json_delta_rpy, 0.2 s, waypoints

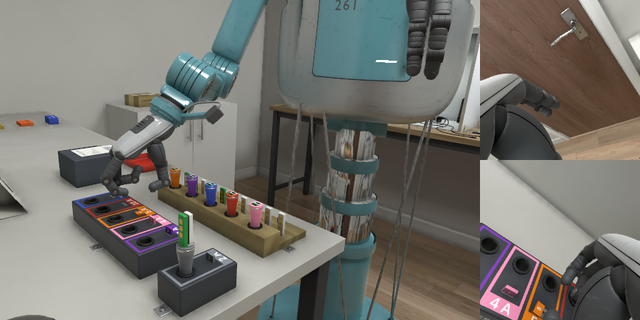R 481 -303 76, 0 0 -100, 82 -57 0, 21, tips 17 22 107, 17 71 108, 6 44 74. L 464 92 310, 0 0 -100, -100 0 0, 96, tips 15 12 123, 21 -106 124, 4 -106 125. Base. Camera 947 70 313, -89 -36 -28, -39 92 4

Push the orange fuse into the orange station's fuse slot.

{"right": {"position": {"x": 0.0, "y": 0.1, "z": -0.2}, "grip": 0.14, "thumb": {"thumb_x": 0.4, "thumb_y": 4.8, "thumb_z": 0.0}, "index": {"index_x": -0.4, "index_y": -3.0, "index_z": 0.1}, "middle": {"middle_x": 0.0, "middle_y": 0.0, "middle_z": 0.1}}, "base": {"forward": 0.0, "left": 0.1, "turn_left": 0.0}}
